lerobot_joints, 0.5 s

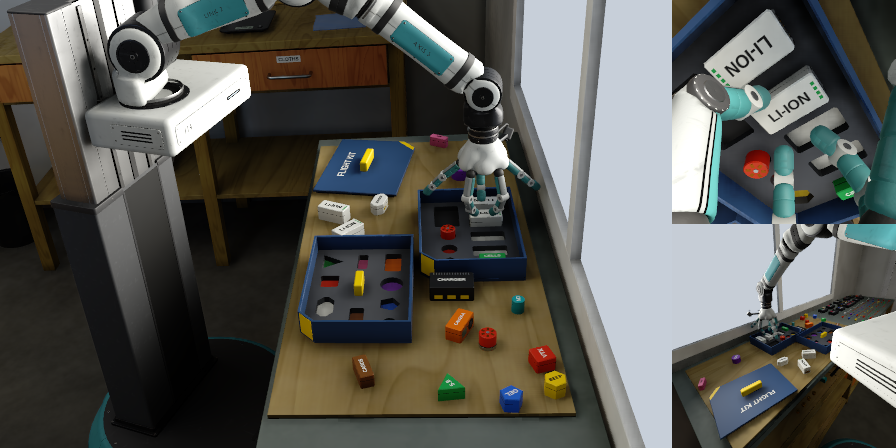R joints -14 62 67 1 49 84, 713 162 877, 1 2 -100, 33 -94 -1, 45, tips 0 -31 147, 112 -36 130, 18 25 147, -18 25 147, -112 -36 129. Torso joints 761. Base. Camera 1053 -1244 1708, -37 77 -52, 92 39 -8
{"j1.pos": -13.5, "j2.pos": 62.2, "j3.pos": 67.4, "j4.pos": 1.2, "j5.pos": 49.5, "j6.pos": 83.5, "grip.pos": 29, "thumb_x.pos": 0.0, "thumb_y.pos": -30.5, "thumb_z.pos": 146.9, "index_x.pos": 112.3, "index_y.pos": -36.4, "index_z.pos": 129.7, "middle_x.pos": 18.3, "middle_y.pos": 25.0, "middle_z.pos": 146.5, "ring_x.pos": -18.2, "ring_y.pos": 24.7, "ring_z.pos": 146.8, "little_x.pos": -112.1, "little_y.pos": -36.4, "little_z.pos": 129.5, "t1.pos": 760.9, "forward.pos": 0.0, "left.pos": 0.0, "turn_left.pos": 0.0}

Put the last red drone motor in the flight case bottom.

{"j1.pos": -13.5, "j2.pos": 59.9, "j3.pos": 68.1, "j4.pos": 1.1, "j5.pos": 51.1, "j6.pos": 83.5, "grip.pos": 29, "thumb_x.pos": 0.0, "thumb_y.pos": -30.8, "thumb_z.pos": 146.8, "index_x.pos": 113.0, "index_y.pos": -36.6, "index_z.pos": 129.3, "middle_x.pos": 18.7, "middle_y.pos": 25.3, "middle_z.pos": 146.5, "ring_x.pos": -18.6, "ring_y.pos": 25.1, "ring_z.pos": 147.0, "little_x.pos": -112.2, "little_y.pos": -36.8, "little_z.pos": 129.3, "t1.pos": 760.8, "forward.pos": -0.2, "left.pos": -0.2, "turn_left.pos": 0.0}
